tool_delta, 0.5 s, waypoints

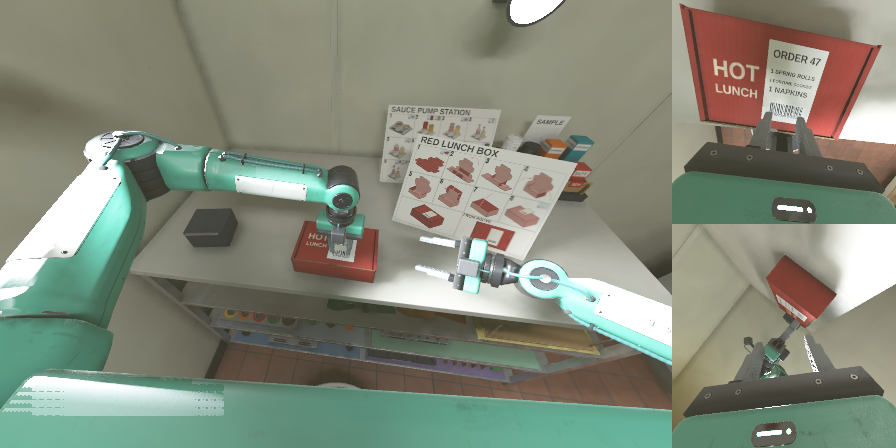R 209 444 309, -82 29 49, -11 75 -65, 59. L 11 498 365, 0 100 0, 98 0 -18, 35. Base. Head 3 47. Camera 600, 0 74 68, 100 0 0

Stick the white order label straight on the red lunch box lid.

R500496491501501500500 L536422460499500499500 B500500500
